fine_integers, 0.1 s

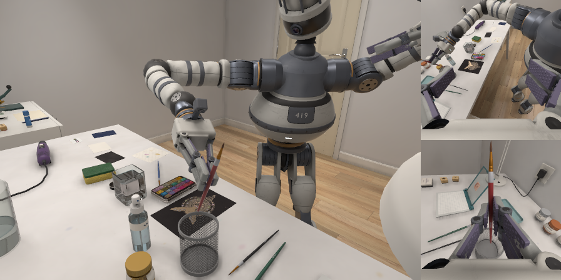R 566 -307 207, 89 30 -35, 37 -92 15, 7. L 318 74 406, -30 -84 -44, -91 40 -14, 120. Camera 984 -281 445, -93 -4 -37, -4 100 -1
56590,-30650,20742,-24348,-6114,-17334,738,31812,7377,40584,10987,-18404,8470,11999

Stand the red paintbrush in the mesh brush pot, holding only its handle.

56860,-31930,20742,-24337,-4293,-17870,4,31842,7399,40560,10984,-18399,8463,12000
